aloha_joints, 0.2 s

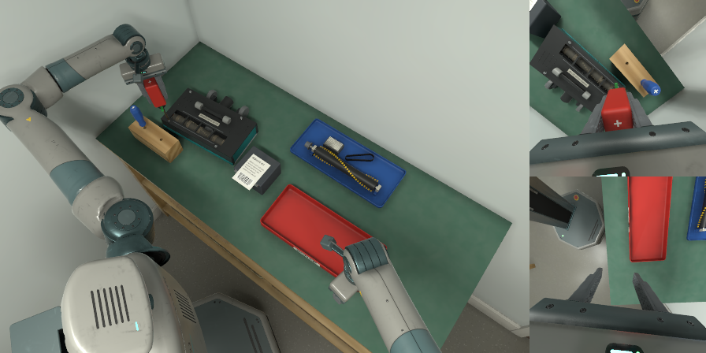R joints 113 21 -105 113 -72 76 -23, 504 -38 266, 0 0 -100, 94 34 0, 72. L joints 74 119 -81 99 97 -83 67, 203 776 205, 0 0 -100, -100 6 0, 42. Torso joints 747. Base. Camera 303 -175 1297, 10 43 -89, 93 -36 -7
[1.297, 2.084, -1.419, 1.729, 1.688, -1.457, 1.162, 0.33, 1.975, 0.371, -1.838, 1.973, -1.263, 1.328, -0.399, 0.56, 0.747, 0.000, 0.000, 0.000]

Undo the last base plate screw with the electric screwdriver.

[1.297, 2.082, -1.432, 1.727, 1.687, -1.448, 1.161, 0.25, 1.976, 0.370, -1.837, 1.971, -1.261, 1.329, -0.399, 0.56, 0.747, 0.000, 0.000, 0.000]
